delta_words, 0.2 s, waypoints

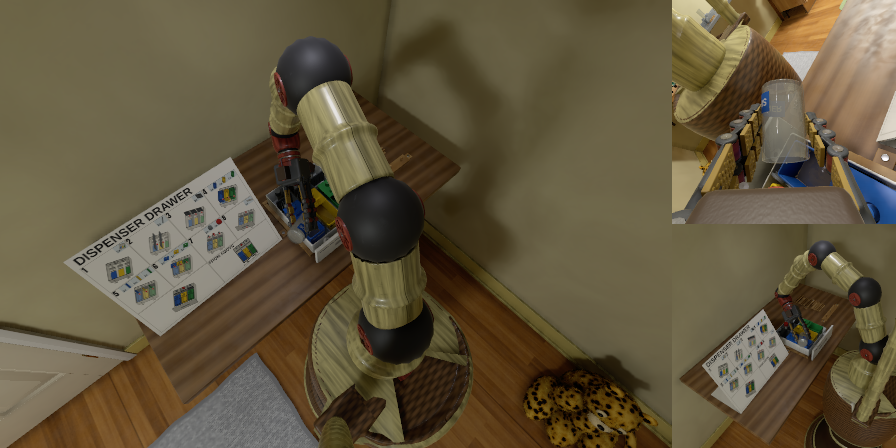R -92 738 407, 18 49 -85, -82 56 15, 49. Base. Camera 862, 0 87 49, 100 0 0

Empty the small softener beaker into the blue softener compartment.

R right 3 up 2 away 1 tipnear 1 ccw 2 tipleft 4 close 5 B500500500
